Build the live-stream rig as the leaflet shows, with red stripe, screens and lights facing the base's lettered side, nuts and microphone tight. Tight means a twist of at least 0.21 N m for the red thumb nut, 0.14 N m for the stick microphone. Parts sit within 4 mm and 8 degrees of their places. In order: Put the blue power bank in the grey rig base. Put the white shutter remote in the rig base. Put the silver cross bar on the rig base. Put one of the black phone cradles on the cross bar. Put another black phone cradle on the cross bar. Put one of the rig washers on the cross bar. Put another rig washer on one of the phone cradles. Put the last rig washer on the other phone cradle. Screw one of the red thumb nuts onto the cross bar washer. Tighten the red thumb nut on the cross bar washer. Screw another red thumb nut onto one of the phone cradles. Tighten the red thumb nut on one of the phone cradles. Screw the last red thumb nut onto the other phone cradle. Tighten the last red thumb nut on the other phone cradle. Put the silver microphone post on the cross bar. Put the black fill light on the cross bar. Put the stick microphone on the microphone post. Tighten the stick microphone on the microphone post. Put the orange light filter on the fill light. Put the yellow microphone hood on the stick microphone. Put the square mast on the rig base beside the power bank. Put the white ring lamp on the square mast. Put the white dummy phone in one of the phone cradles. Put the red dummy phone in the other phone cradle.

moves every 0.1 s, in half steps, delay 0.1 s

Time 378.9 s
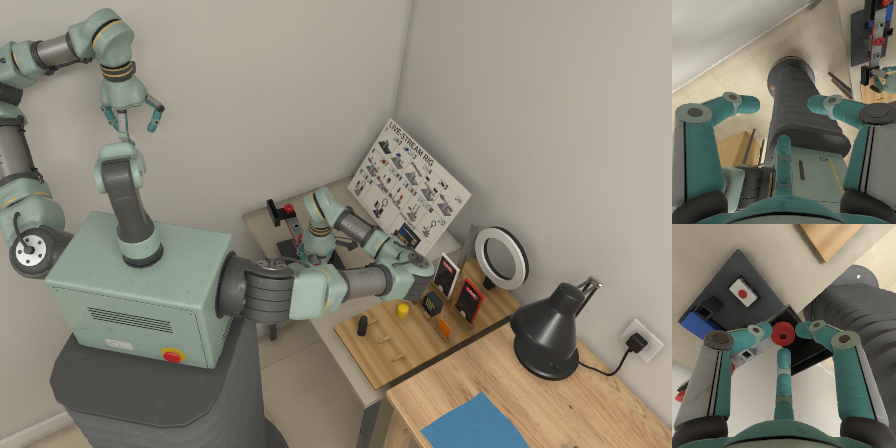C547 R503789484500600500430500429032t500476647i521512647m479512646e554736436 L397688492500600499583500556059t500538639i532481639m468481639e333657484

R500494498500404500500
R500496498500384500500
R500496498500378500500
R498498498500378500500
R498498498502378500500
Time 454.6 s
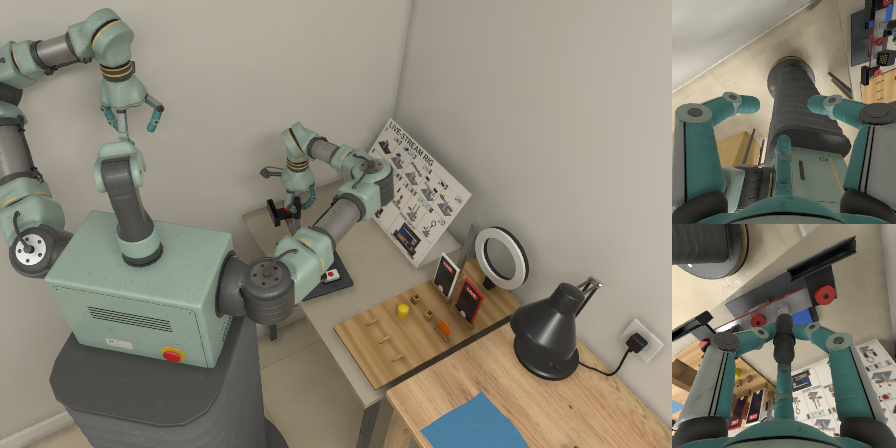C547 R487772525500600500560500580021t500481647i517510647m485509646e531700472 L397688492500600499583500556059t500538639i532481639m468481639e333657484

R500498498500632500500
R500498496502632500500e502530498
R500498496502632500500
R500498496500632500500
R502498498500632500500
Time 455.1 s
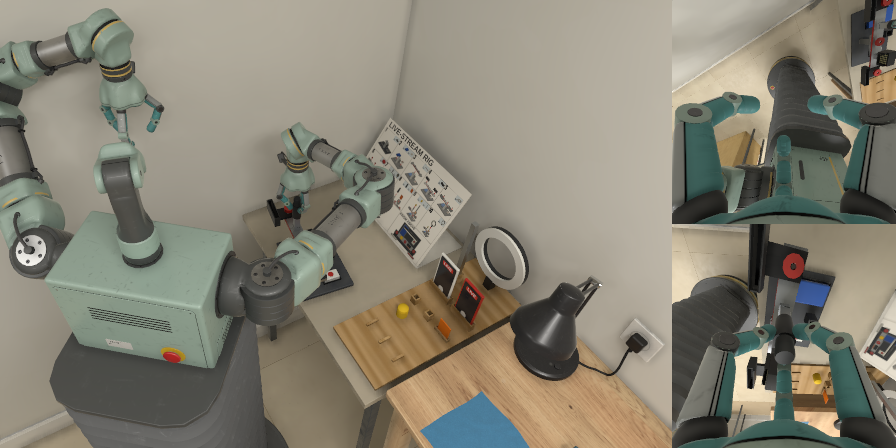C547 R486773525500600500600500497021t500481647i517510647m485509646e532705471 L397688492500600499583500556059t500538639i532481639m468481639e333657484

R502498498500634500500
R502498498500634498500
R500498498500632498500e490534503
R500498498500632500500
R500498496500632500500
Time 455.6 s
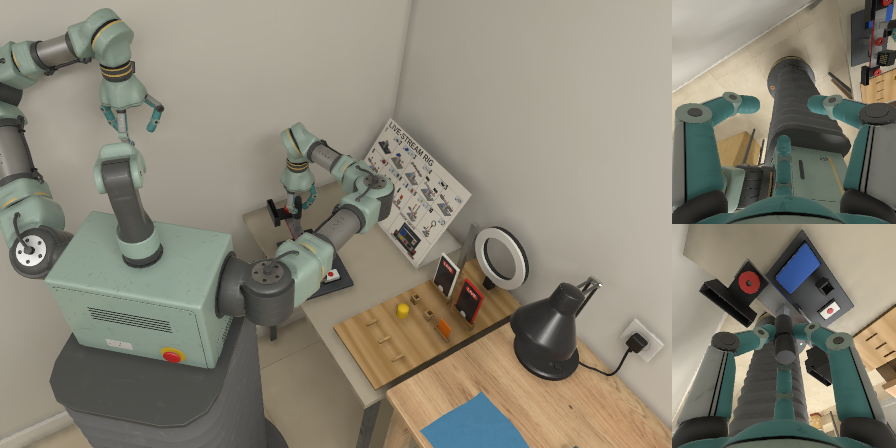C547 R487773525500600500554500416021t500481647i517510647m485509646e532710471 L397688492500600499583500556059t500538639i532481639m468481639e333657484

R500498496500632500500
R500498496500632500500t500509496i487493493m509494495
R500498496500632500500t500508497i488493494m508494496
R500498498500626500500
R500498498500590500500t500509496m509494495
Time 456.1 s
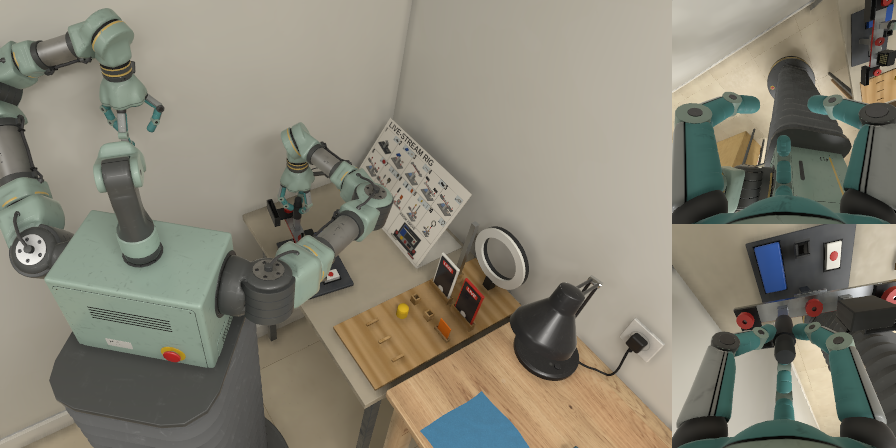C547 R487773525500600500462500408021t500481647i517510647m485509646e531716470 L397688492500600499583500556059t500538639i532481639m468481639e333657484

Rt500508496m509495496
hold
R502498496500504500500
hold
hold
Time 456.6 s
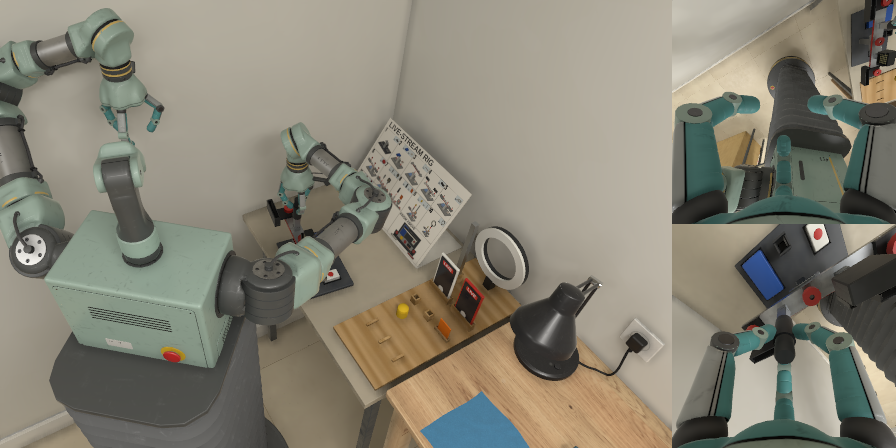C547 R487773525500600500436500423021t500481646i517510647m485509646e531719470 L397688492500600499583500556059t500538639i532481639m468481639e333657484

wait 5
Rt500504498i494497497m504497498
Rt500500501i499500500m501500500
Rt500499500i501501500m499501500
Rt500497500i502501500m498501500
Rt500496499i503502499m497502499
Rt500495500i505503500m494503500
Rt500497500i503502500
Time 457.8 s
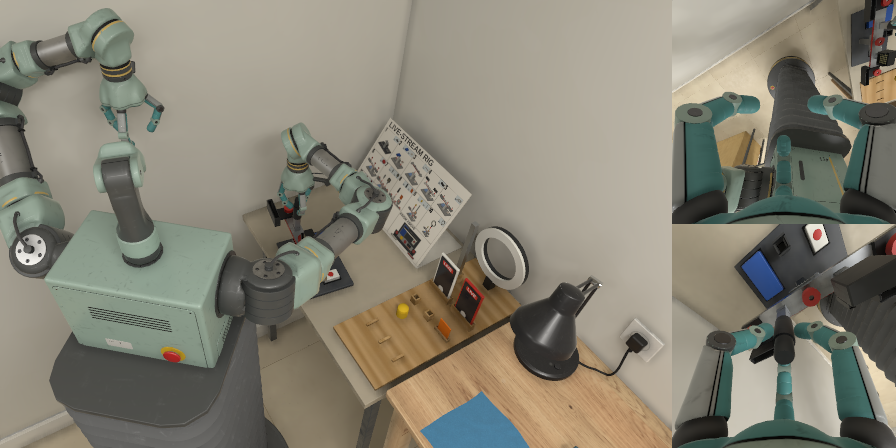C547 R487773525500600500436500423028t500477646i520511647m483511646e531719470 L397688492500600499583500556059t500538639i532481639m468481639e333657484

Ri502501500
R500496498500476500500
R500496498500436500500
R500496498500398500500
R500498496500376500500e498478506
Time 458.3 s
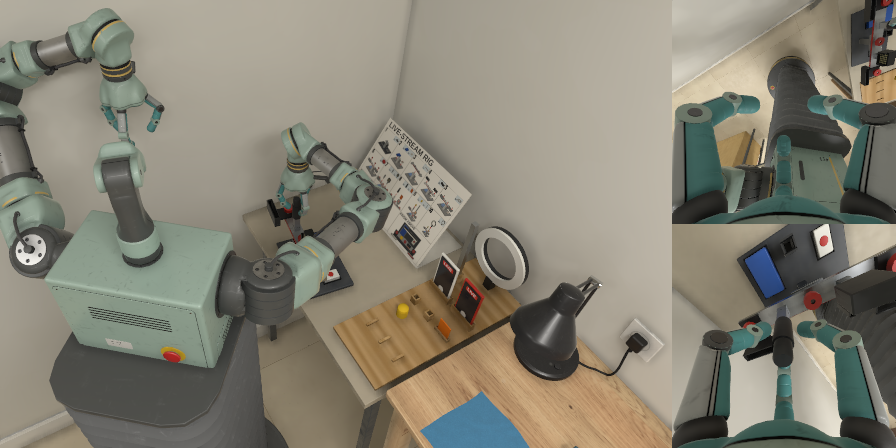C547 R487773525500600500453500412035t500475647i522513647m478513647e531718470 L397688492500600499583500556059t500538639i532481639m468481639e333657484

R500498496500370500500
R500498496500368500500
R500496498502368500500
R500496498500368500500
R500496498500368500500
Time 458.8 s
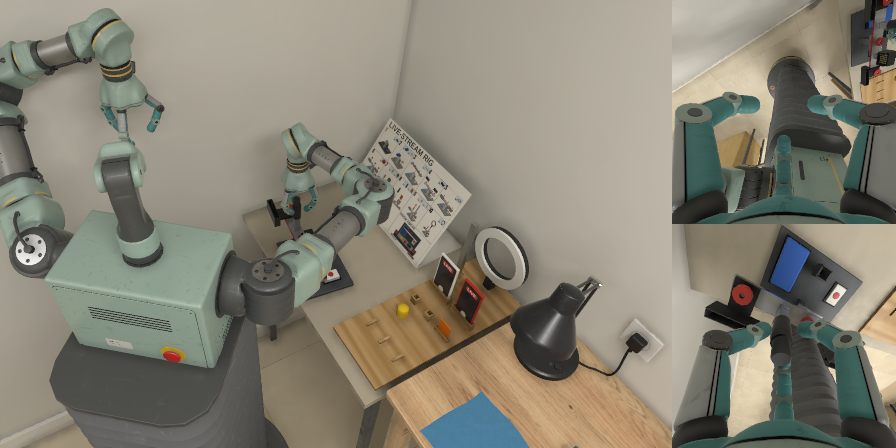C547 R487773525500600500544500410035t500475647i522513647m478513647e532712470 L397688492500600499583500556059t500538639i532481639m468481639e333657484

R500498498500368500500
R500496498500368500500
R500498496500368500500e498482502
R500496496500368502500
R500498496500368502500
